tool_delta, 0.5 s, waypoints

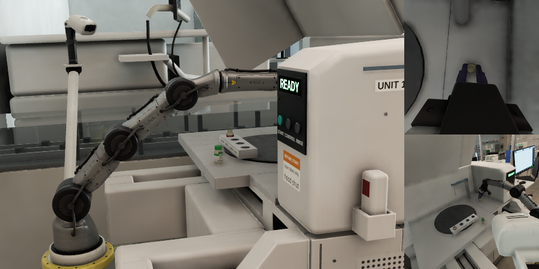R 348 326 1217, 49 87 9, 18 0 -98, 20. Camera 377, -1 20 98, 100 4 0

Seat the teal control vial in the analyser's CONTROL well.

R505498481500500500490
